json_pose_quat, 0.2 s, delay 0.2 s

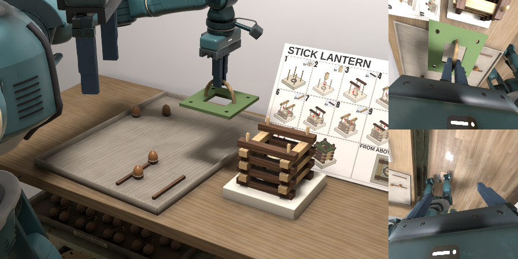R 312 -279 507, 0 0 -100, 0 -100 0, 110. L 436 383 226, -2 1 -100, -48 -88 0, 8. Base. Camera 500 -1050 799, -8 89 -44, 100 8 -1
{"right": {"position": [0.312, -0.279, 0.507], "rotation": [0.000, 1.000, 0.000, 0.000], "gripper": 0.110}, "left": {"position": [0.436, 0.383, 0.226], "rotation": [0.002, -0.968, 0.250, 0.010], "gripper": 0.008}, "base": [0.000, 0.000, 0.000]}

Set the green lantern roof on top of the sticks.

{"right": {"position": [0.312, -0.279, 0.506]}, "left": {"position": [0.516, 0.318, 0.237], "rotation": [0.004, -0.969, 0.246, 0.006], "gripper": 0.000}}
